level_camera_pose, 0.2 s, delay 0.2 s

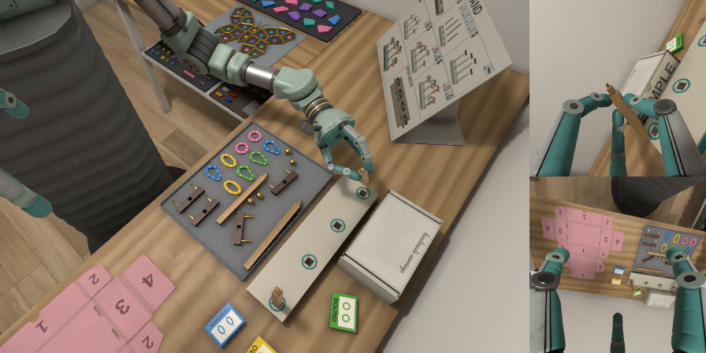R -290 254 167, 0 100 0, 87 0 50, 142, tips 0 -82 147, 71 41 147, -71 41 147. L 184 554 347, 48 12 -87, -81 44 -39, 18, tips 0 18 146, 14 -9 145, -14 -7 145. Base. Camera 690, -3 86 52, 100 3 0
R427563292500600500587500550142t500500500i500500500m500500500 L546638337548512413419544461018t500500500i500500500m500500500 B500500500

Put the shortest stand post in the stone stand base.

L551640339566502425426520435003t500494497i500503499m500504499
